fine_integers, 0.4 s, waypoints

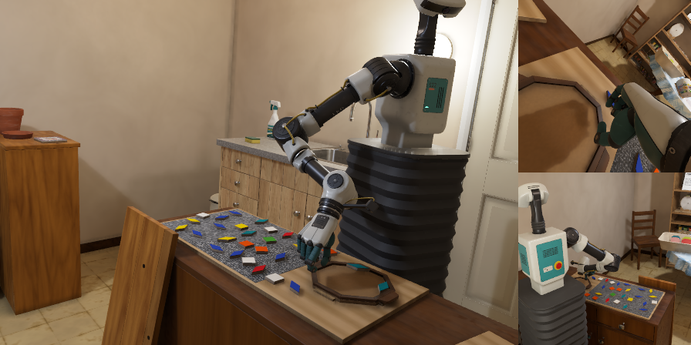R 278 -512 48, 1 0 -100, 52 -86 0, 19, tips 16 23 107, 17 70 108, 6 43 74, -10 40 66, -21 39 59. Base. Camera 1097 -1050 496, -90 39 -21, 39 92 7
27787,-51243,4808,-30259,-8405,-88,1908,1638,2275,10684,1677,7045,10790,635,4321,7437,-981,4008,6558,-2142,3876,5902,0,0,0

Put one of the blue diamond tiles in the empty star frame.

29060,-57782,3491,-31215,-3743,-30,1932,1685,2275,10746,1660,7079,10748,637,4327,7375,-982,4008,6600,-2122,3882,5925,0,7,2
